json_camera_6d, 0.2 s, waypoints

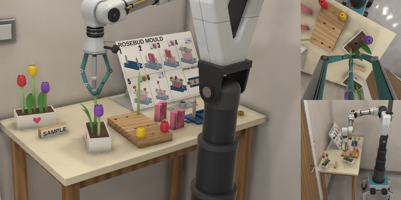R -194 -27 1759, -4 93 36, -85 16 -51, 5, tips 0 -9 198, 7 4 198, -7 4 198. Camera 785, 4 -93 -36
{"arm": {"position": [-0.194, -0.027, 1.759], "rotation": [0.527, 0.323, -0.786, -0.849, 0.156, -0.506], "gripper": 0.005, "thumb": [0.000, -0.009, 0.198], "index": [0.007, 0.004, 0.198], "middle": [-0.007, 0.004, 0.198]}}

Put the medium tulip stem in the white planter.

{"arm": {"position": [-0.194, -0.017, 1.763], "rotation": [0.527, 0.323, -0.786, -0.849, 0.156, -0.505], "gripper": 0.001, "thumb": [0.000, 0.002, 0.194], "index": [-0.008, -0.005, 0.191], "middle": [0.008, -0.004, 0.192]}}
